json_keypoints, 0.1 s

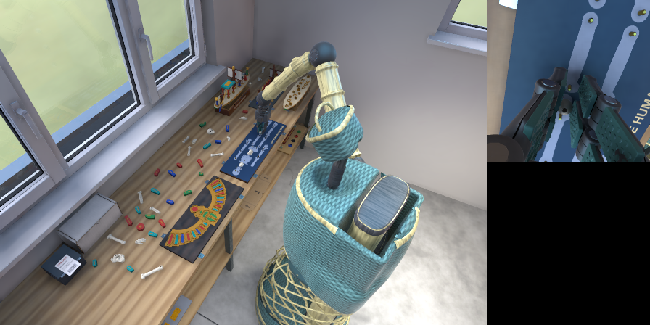R 706 -434 36, 0 0 -100, -98 -21 0, 16. Base. Camera -178 785 1348, 44 -52 -73, -76 -65 1
{"arm": {"points": [705.7, -434.2, 156.3, 723.5, -430.1, 36.3, 688.7, -437.4, 36.2]}, "base": [0.0, 0.0, 0.000]}

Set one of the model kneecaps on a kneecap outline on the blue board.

{"arm": {"points": [705.6, -433.7, 151.6, 721.8, -430.0, 31.6, 690.6, -436.6, 31.5]}, "base": [0.1, 0.0, 0.000]}
